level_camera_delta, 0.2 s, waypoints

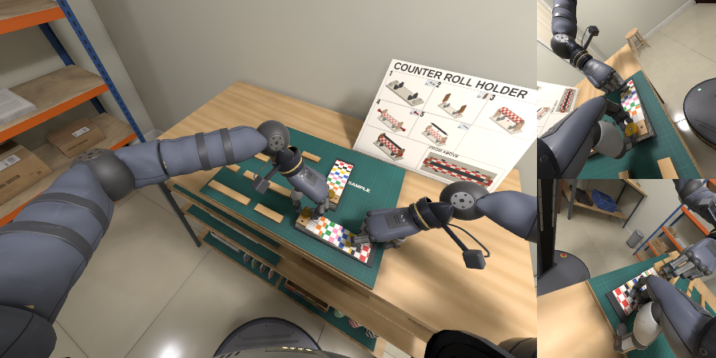R 257 536 213, -2 100 0, -100 -2 2, 34, tips 15 13 110, 15 81 110, 7 43 74, -10 40 66, -21 39 60. L 98 493 293, 1 100 0, -92 0 40, 17, tips 20 -31 124, 23 -66 126, 6 -60 124, -10 -41 58, -21 -40 53. Base. Head -3 51. Camera 560, 0 78 63, 100 0 0

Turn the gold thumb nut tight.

R504506500500500498498t500500500i500498502m500500500r500500499l500500500 L501500499500517501484t497471488i498520493m500510495r499499498l500499498
